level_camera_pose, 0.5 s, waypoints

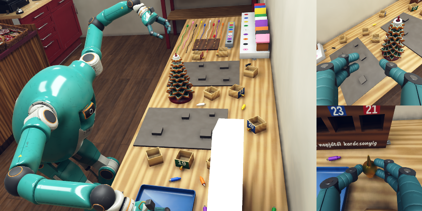R -62 801 526, 81 57 -16, -20 1 -98, 21, tips 0 -20 145, 12 17 147, -12 19 147. L -49 584 1529, 61 63 -48, -74 23 -64, 39, tips 0 29 146, 12 -27 146, -12 -28 147. Base. Camera 866, -8 56 83, 99 14 0
R485700382581557484480501402021t500500500i500500500m500500500 L488646632561563452426523436039t500500500i500500500m500500500 B500500500

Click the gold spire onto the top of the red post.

R485695385581557485481501402006t500518493i500487495m500485495 L488646632561563452427523436039m500499500
